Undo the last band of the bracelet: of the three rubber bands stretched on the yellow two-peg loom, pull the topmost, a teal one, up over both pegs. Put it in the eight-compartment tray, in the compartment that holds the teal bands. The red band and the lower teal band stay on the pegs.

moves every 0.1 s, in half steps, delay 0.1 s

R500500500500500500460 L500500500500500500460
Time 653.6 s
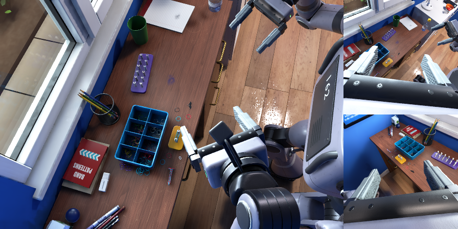C566 R536669382430548447438496578094e603705432 L507629304474555579594496534094e511663229

R495506498500498500460 L499508507500502500460e502506495
R486516493500494500460 L498522519500506500460e507510486
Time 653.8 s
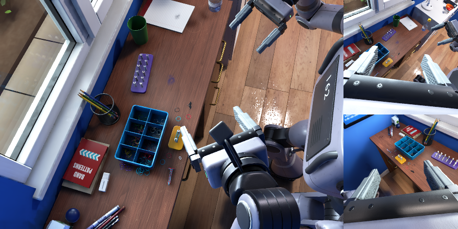C566 R535669382430548447438495578094e603705432 L507629304474555579594496534094e511663229

R472532486501490497500 L493546532498510501500e508524490
R460548479501486497500 L487570543498516501500
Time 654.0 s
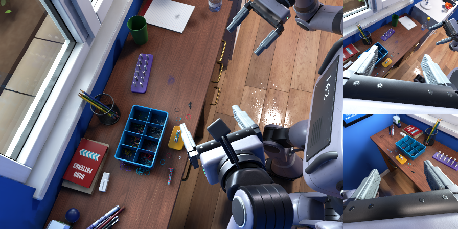C566 R533671381432549445435496576086e603706431 L506632306476556580595497531094e512664228

R451558474501482497460 L481586544498520501500
R448560473501482497468 L473592537496520502500
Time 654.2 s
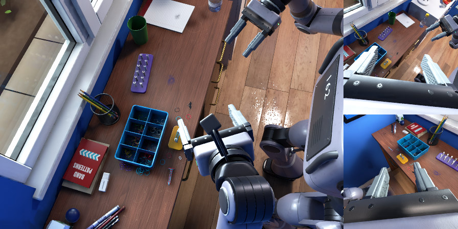C566 R529677378436550441431496572040e602708429 L505641311481556580597497525094e512668228

R450558472501482497500 L470594525496520502460
R451556474501482497500 L467596515498520501471
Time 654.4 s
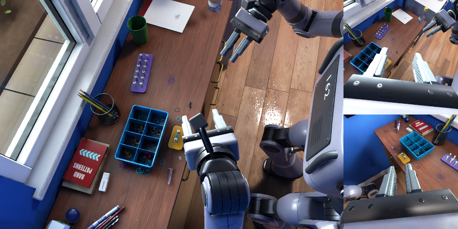C566 R523683375441551437426497567022e601710426 L502651315487557581598498517046e514676229

R450556472502482499500 L464596508498518501500
R449556470502482499500e467512471 L463596501496518502500
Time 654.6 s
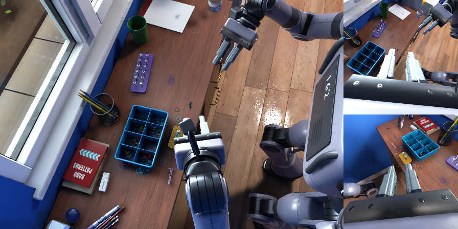C566 R517690372446552433421497562022e598711424 L498661316493558581600498510026e517683228

R451556470501482497500e464510470 L462596498496520502500
R451556470501482497500e462506474 L461596496496520502500
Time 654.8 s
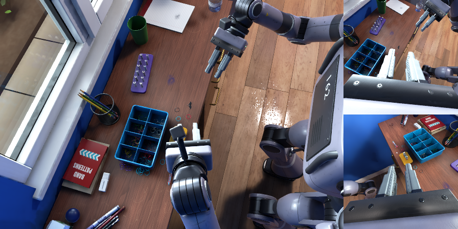C566 R512696369451552430417497556022e595713421 L494672316499559581600499502026e520688227

R449556470503482497500e460502474 L461594496496520502500
R451556470503484497500 L463594497496520502500
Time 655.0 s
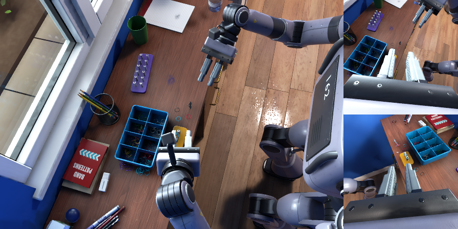C566 R506702365457553427413498550022e590713418 L490682316505560580600499495026e522692227

R450554468501484497500 L462596500496520502500
R451554465502482499500 L464596503497518503500
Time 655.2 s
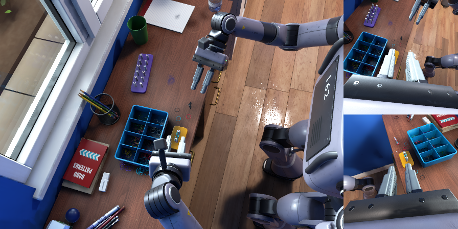C566 R501708362462554425410499544022e586713415 L486693315511561579599499487026e524695228

R451550465502482499500 L467592509497518503500
R456546467501484497500 L470586511496518502500
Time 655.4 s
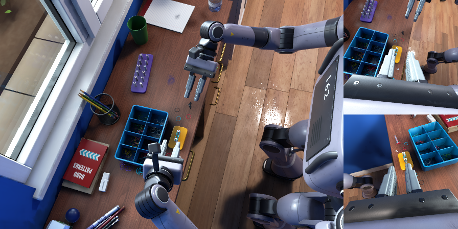C566 R496714358468555423407499537022e581712412 L482703316516561577598500480026e524697230

R466534474501488497500 L477566513496514502500
R479522483502494499500 L487542510498508501500
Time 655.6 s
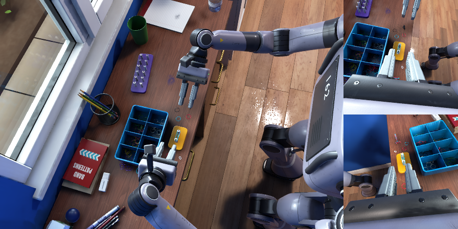C566 R491719354474555421405500532022e575711408 L480712317522562575596499473026e523699234

R490510492 L494520505
R497506497500500500500 L496508502
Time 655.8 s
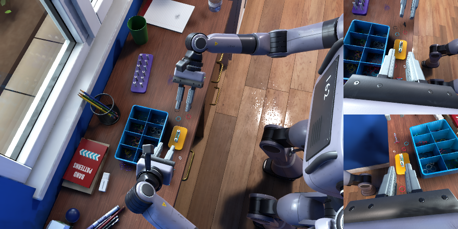C566 R489720353475556421405500530022e572709406 L479715318523562575596499471026e522699237

L498502501498500501500
hold
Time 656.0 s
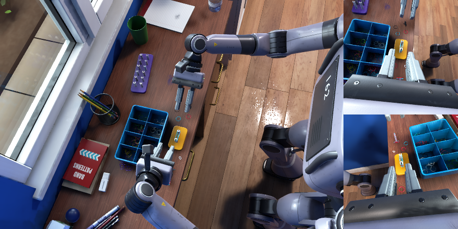C566 R489721353475556421405500530022e572709406 L478716319523562575596500471026e522699237

hold
R498504496 L502502505
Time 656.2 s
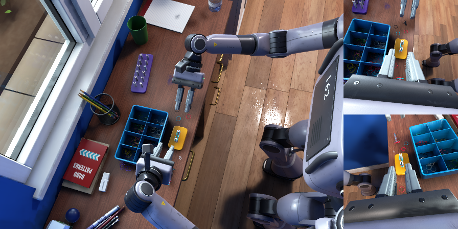C566 R489721353475556421405500530022e572709406 L478716319523563574596500471026e522699237

R495512489 L506508513
R493526475 L511518524
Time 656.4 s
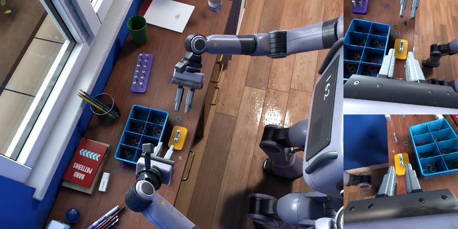C566 R489721352475556421405500530022e572709405 L478716319523563574596500471026e522699238

R490540463 L516528535
R489550461 L516532541
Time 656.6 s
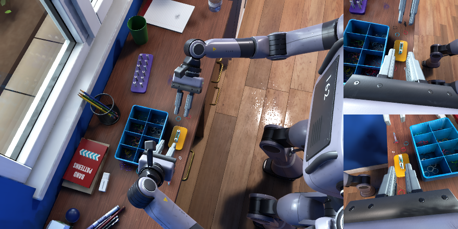C566 R488725349475556421405500530022e572710404 L480719322523563574596500471026e523700239

R490554463 L517534543501502502500e509520529
R491544471 L517536543
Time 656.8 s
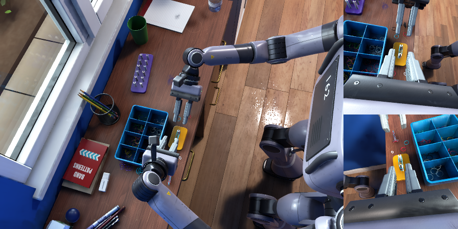C566 R486730345476556421405500530022e571711401 L482722327523563574596500470026e523702241

R494532483501500502500 L516536541
R498522495 L513534538
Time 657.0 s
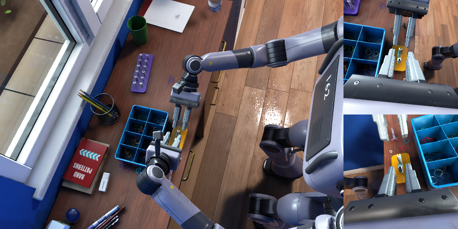C566 R486735342476556421404500530022e570711398 L484726332523563574595500470026e524704244

R500518500 L510530531
R500516500 L508522523
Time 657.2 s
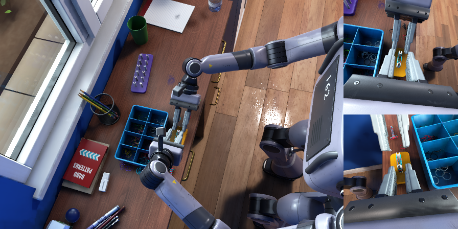C566 R485737341475556421404500529022e571712397 L485730336524563574595500470026e525705247

R500516500 L506516513
R500514500 L502508505
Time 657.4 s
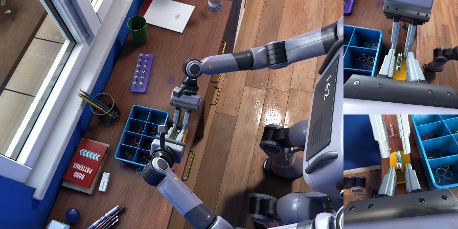C566 R485738341475555420404499529022e571712397 L486732338523563574595500470026e525706248

hold
R503514501503500497500
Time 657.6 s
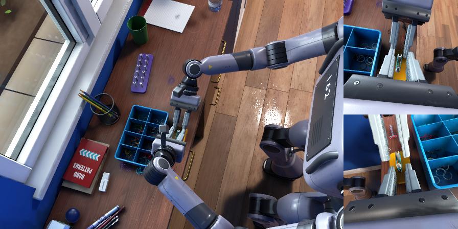C566 R485738341475555420404499530022e571712396 L486733338523563574595500470026e526706249

R503514503e501504493 L498500501
hold
hold
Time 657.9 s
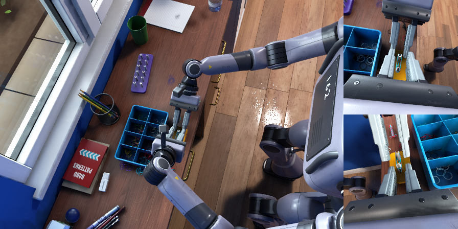C566 R485738341475555420404499530022e571712396 L486733338523563574595500470026e526706249

L500502500
L501508502
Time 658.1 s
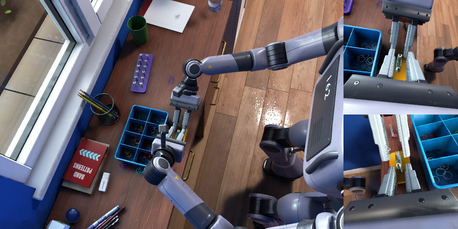C566 R485738341475555420404499530022e571712396 L486733338523563574595500470026e526706249

L499516503
L499514503499498498500
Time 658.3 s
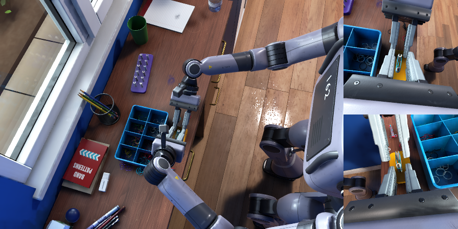C566 R485738341475555420404499530022e571712396 L486733338523563574595500470026e526707249

L498508501
L500504500
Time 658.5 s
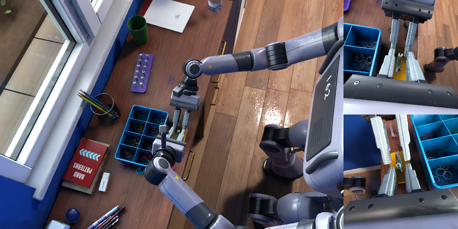C566 R485738341475555420404499530022e571712396 L486735338523563574595500470026e526707249

hold
L500502500502500499474
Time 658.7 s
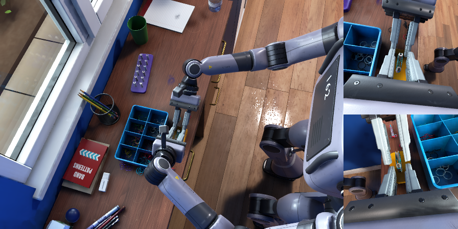C566 R485738341475555420404499530022e571712396 L486735338523563574596500470026e526707249

hold
L497502499500500500500
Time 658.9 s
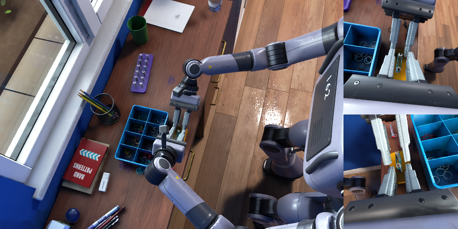C566 R485738341475555420404499530022e571712396 L486735338523562575596500470026e526707249

hold
hold
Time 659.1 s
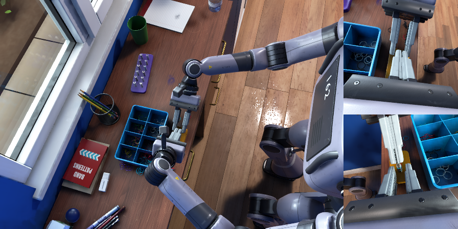C566 R485738341475555420404499530022e571712396 L486735338523562575596500471000e526707249

L500500500
hold
L498496501
L498494501
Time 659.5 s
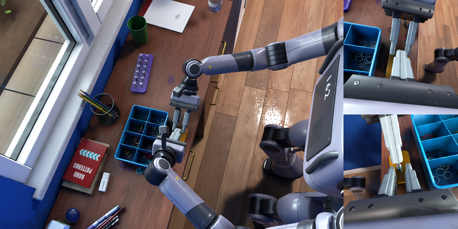C566 R485738341475555420404499530022e571712396 L486735338523562575596500470000e526707249

L500490500
L500488500
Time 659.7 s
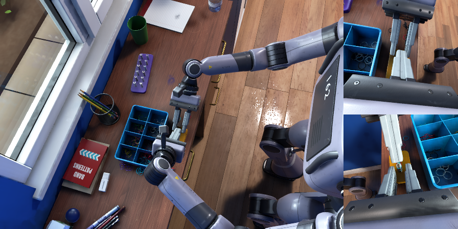C566 R485738341475555420404499530022e571712396 L486735338523562575596500470000e526707249

L498488501
L498488501
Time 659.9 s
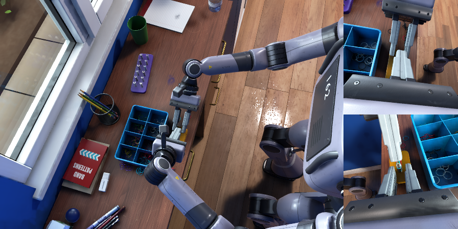C566 R485738341475555420404499530022e571712396 L486733338523563575596500471000e526707249

L500484500
L500482500
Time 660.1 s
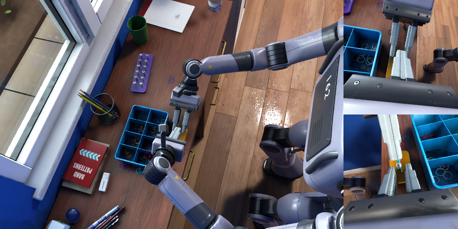C566 R485738341475555420404499530022e571712396 L486732338523563575596500470000e526706249

L497480499
L497478499
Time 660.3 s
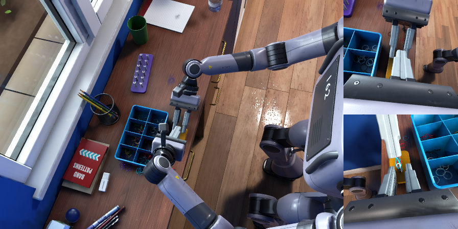C566 R485738341475555420404499530022e571712396 L486730338523563575596500471000e525706249

L499484498
hold
